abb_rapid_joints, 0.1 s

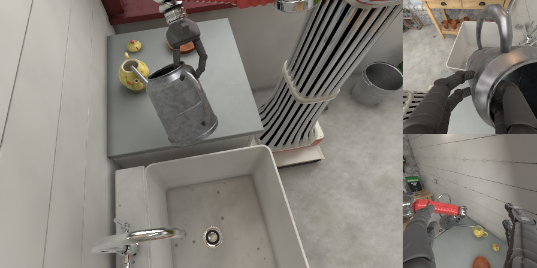R joints 46 58 -9 141 -106 64 -68, 446 -172 1561, 73 64 -24, 67 -74 7, 126, tips 18 -74 147, 18 74 147, -18 74 147, -18 -74 147. L joints 78 2 -100 41 -114 111 48, 580 200 1161, -20 66 -72, 98 18 -10, 0, tips 18 16 145, 18 2 143, -18 -1 144, -18 11 142. Torso joints 732. Camera 626 667 1713, -4 -44 -90, -98 17 -4
T_ROB_R: MoveAbsJ [46.3,58.2,-9.1,140.5,-106.4,64.0,-67.8], vmax, fine, tool0;
T_ROB_R: g_MoveTo 126.1;
T_ROB_R: Set_thumb [18.4,-73.8,146.7];
T_ROB_R: Set_index [18.4,73.6,146.7];
T_ROB_R: Set_middle [-18.4,73.6,146.7];
T_ROB_R: Set_ring [-18.4,-73.6,146.7];
T_ROB_L: MoveAbsJ [78.2,2.0,-100.4,41.5,-113.7,111.0,47.8], vmax, fine, tool0;
T_ROB_L: g_MoveTo 0.0;
T_ROB_L: Set_thumb [17.8,15.6,145.1];
T_ROB_L: Set_index [18.4,2.1,143.3];
T_ROB_L: Set_middle [-18.4,-1.4,143.8];
T_ROB_L: Set_ring [-18.4,10.8,142.4];
Set_torso [732.3];

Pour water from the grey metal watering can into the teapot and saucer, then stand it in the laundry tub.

T_ROB_R: MoveAbsJ [46.0,58.4,-8.8,140.8,-106.3,63.9,-67.7], vmax, fine, tool0;
T_ROB_L: MoveAbsJ [78.7,0.8,-101.1,40.9,-114.5,112.2,48.8], vmax, fine, tool0;
T_ROB_L: Set_thumb [19.0,-10.5,130.1];
T_ROB_L: Set_index [16.4,32.9,118.3];
T_ROB_L: Set_middle [-20.4,33.8,116.8];
T_ROB_L: Set_ring [-20.4,-20.2,123.5];
